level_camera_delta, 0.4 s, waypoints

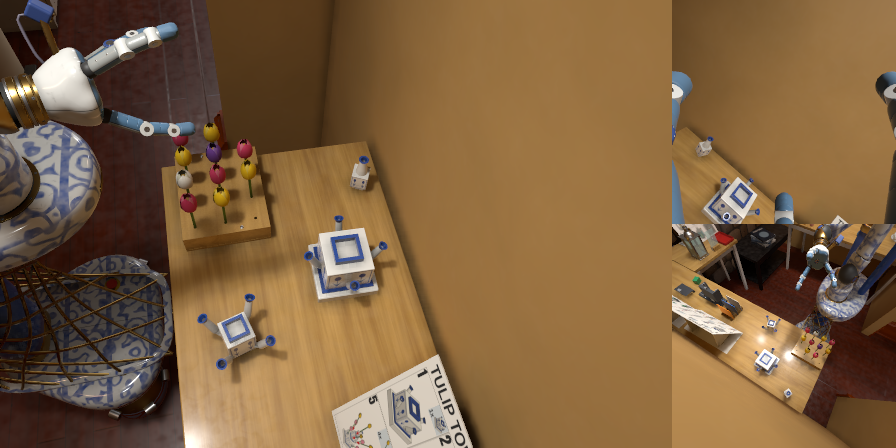R -178 474 503, 86 7 50, 51 -13 -85, 142, tips 0 -82 147, 71 41 147, -71 41 147. Base. Camera 1794, 8 86 51, 100 -9 0

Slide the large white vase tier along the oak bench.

R500500499500500500500 B502554499
